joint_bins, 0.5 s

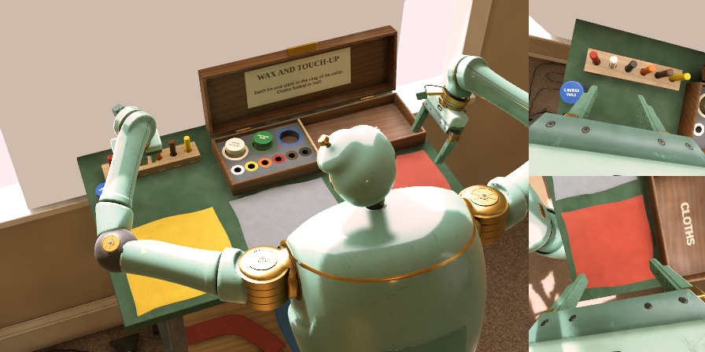R joints 103 74 -56 122 158 -121 4, 443 -283 936, 0 34 -94, 100 1 1, 110. L joints 102 60 -63 91 109 -107 61, 658 393 903, 42 0 -91, 0 -100 0, 67. Torso joints 131. Base. Camera -763 533 2272, 66 -22 -72, -33 -94 -2

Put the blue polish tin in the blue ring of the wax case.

128 128 128 128 128 128 128 255 113 149 140 103 126 145 76 162 128 128 128 128
